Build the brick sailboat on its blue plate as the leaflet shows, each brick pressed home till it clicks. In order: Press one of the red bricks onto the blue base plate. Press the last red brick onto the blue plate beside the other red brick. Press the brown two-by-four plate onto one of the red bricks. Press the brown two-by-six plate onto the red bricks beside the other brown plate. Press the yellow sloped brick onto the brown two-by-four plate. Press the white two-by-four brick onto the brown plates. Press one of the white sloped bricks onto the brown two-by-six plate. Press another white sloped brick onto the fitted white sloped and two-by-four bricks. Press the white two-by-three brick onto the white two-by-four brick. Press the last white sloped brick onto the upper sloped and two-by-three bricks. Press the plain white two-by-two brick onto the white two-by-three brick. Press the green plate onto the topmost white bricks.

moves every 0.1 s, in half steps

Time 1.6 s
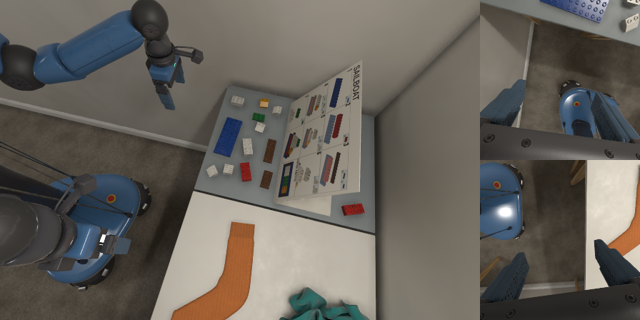C565 R437628262501600501599499487094e361594253 L460642369502600499482499402094e383604354

R500502500 L500502500
B501499502
B503497507
B507494513
B511490520
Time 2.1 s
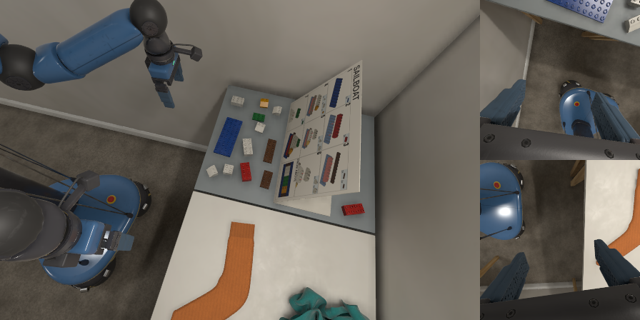C565 R439628263501600501599499490094e363594253 L459642372502600498485499401094e383604354

B514487526
B517485532
B520483538
B524480544
B526477549
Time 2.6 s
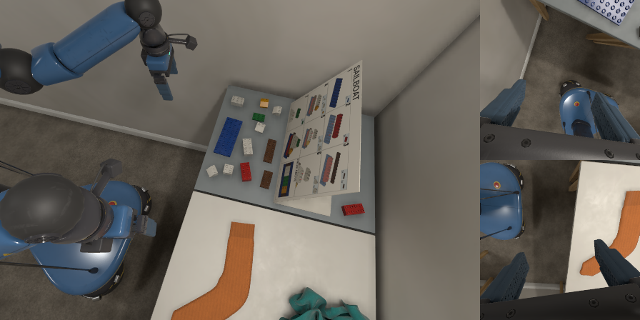C565 R449628268501600501600499502094e375594248 L455642378502600499497499400094e382604351

B529476553
B531474558
B533473561
B534471564
B536470567
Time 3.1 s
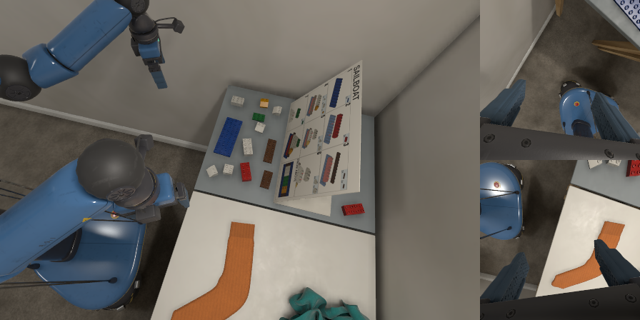C565 R467628282500600501596499527094e398593244 L446642390503600500522499402094e381604346

B538469570
L500502500 B539469571
B539469571
B539469571
B538469571
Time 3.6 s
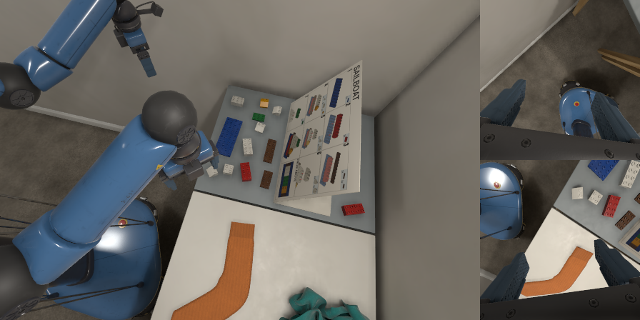C565 R481628300500600501587499550094e425593247 L434642399503600500545499411094e382604341

B537469570
B537469568
B536470566
B534472563
B532473560
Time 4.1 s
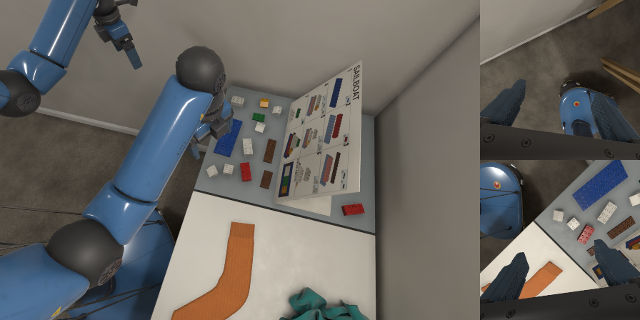C565 R490628322500600501571499570094e450593256 L419642405502600501567499426094e384604336

B530475556
B527477552
B524479546
B522481541
B519484536
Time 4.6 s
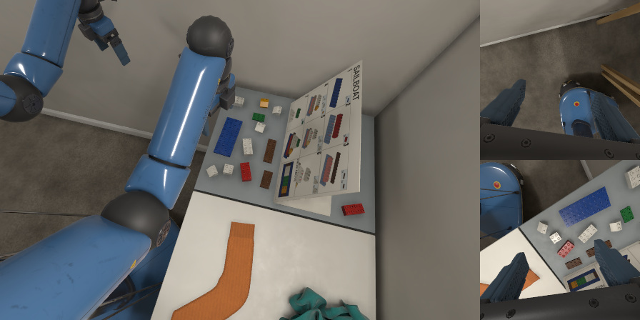C565 R493628340500600501555499583094e466593267 L406642408502600501581499441094e386604332

B515486530
B512489523
B509492517
B506495511
hold
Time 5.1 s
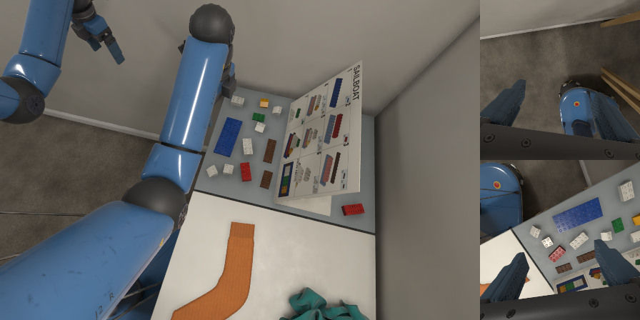C565 R493628347500600501549499587094e472593273 L402642408502600501585499447094e387604331

hold
hold
R529498495502508501460
R564496490503516503486
R593492483506524502500
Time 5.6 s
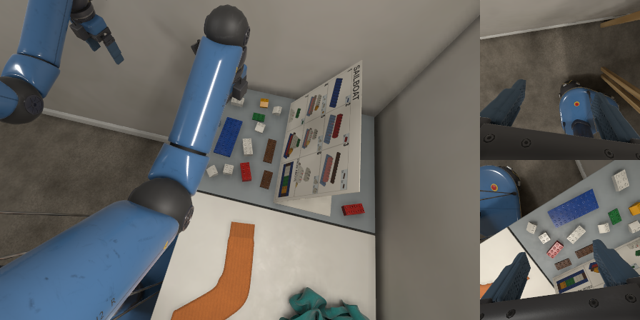C565 R499627346499600502554499584090e475593272 L401642408502600501584499446094e387604331

R610492475507528503500
R615490469509528505500
R613488462509526505500
R609486460512524504500
R608486456512522504500
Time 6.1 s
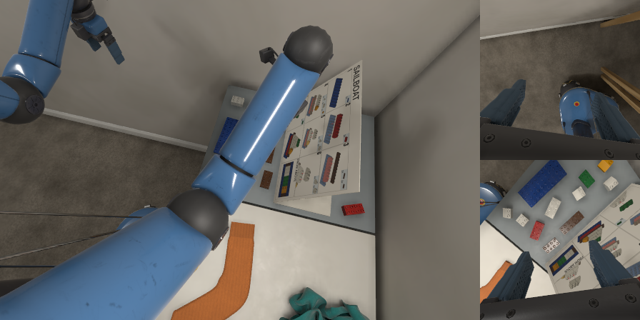C565 R533623335496599513575495566080e489592267 L402642408502600501584499446094e387604331

R607480453511520506500
R606474452511518509500
R604472450511520509500
R601470448509522508500
R600470447508522506500
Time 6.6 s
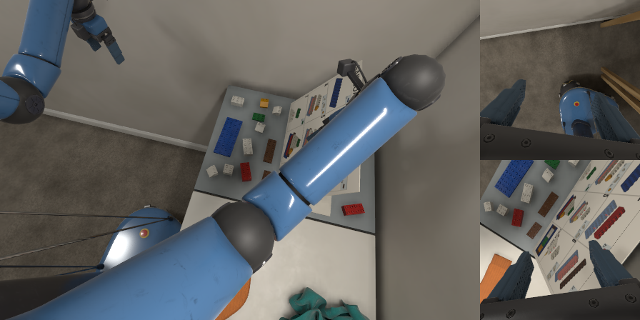C565 R559617323492597523586495551080e506586261 L402642408502600501584499446094e387604331

R599472444507522508500
R600478440507524508500
R600486437509526508500
R600498437511524506500
R597512437511524506500
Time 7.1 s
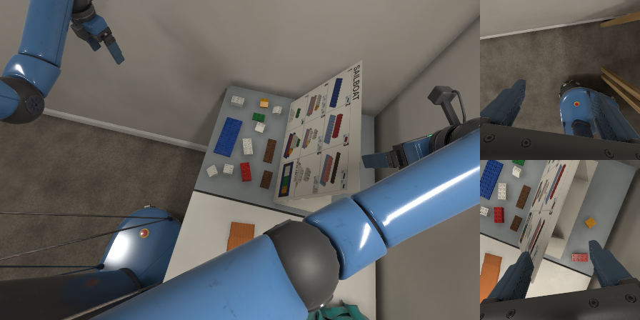C565 R589612304491594534596499528080e522576253 L402642408502600501584499446094e387604331

R586528444512522504500
R575538452513520503500
R554538464509516502500
R536534475506512499500
R516522487504506498500
